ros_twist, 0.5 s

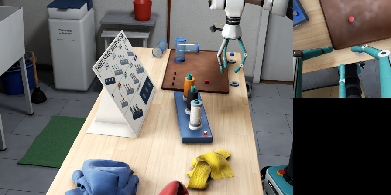R 376 -148 925, 1 0 -100, -88 -47 -1, 53, tips 0 -33 199, 28 16 199, -29 17 200. Base. Camera 1021 1438 1642, -16 -88 -46, -98 18 0

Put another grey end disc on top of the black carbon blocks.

twist: {linear: {x: -0.079, y: -0.071, z: -0.090}, angular: {x: -0.01, y: 0.00, z: 0.29}}
gripper: {position: 0.053}
thumb: {thumb_x: 0.000, thumb_y: 0.000, thumb_z: 0.000}
index: {index_x: 0.000, index_y: 0.000, index_z: 0.000}
middle: {middle_x: 0.000, middle_y: 0.000, middle_z: 0.000}
cmd_vel: {linear: {x: 0.000, y: 0.000}, angular: {z: 0.000}}
